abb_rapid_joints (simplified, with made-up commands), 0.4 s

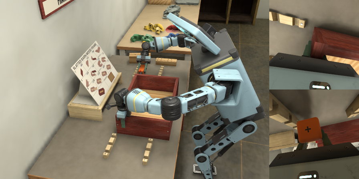R joints 96 65 -76 75 135 -70 93, 553 -367 74, 12 77 -63, -99 15 -1, 42. L joints 121 41 -99 77 -88 82 28, 609 291 72, 1 0 -100, -14 -99 0, 19. Torso joints 369. Base. Camera 390 1494 1117, 10 -83 -55, -99 -10 -3
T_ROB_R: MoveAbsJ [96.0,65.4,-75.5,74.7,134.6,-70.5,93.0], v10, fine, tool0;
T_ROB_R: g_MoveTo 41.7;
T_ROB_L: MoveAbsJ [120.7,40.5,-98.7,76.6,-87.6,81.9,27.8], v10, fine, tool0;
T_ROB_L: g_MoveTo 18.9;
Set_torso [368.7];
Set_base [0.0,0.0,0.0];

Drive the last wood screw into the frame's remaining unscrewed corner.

T_ROB_R: MoveAbsJ [95.8,64.6,-75.6,76.0,134.8,-69.0,94.2], v30, fine, tool0;
T_ROB_R: g_MoveTo 31.9;
T_ROB_L: MoveAbsJ [120.8,40.0,-98.8,76.9,-87.6,81.8,28.7], v20, fine, tool0;
T_ROB_L: g_MoveTo 0.2;
Set_base [-0.1,0.0,0.0];
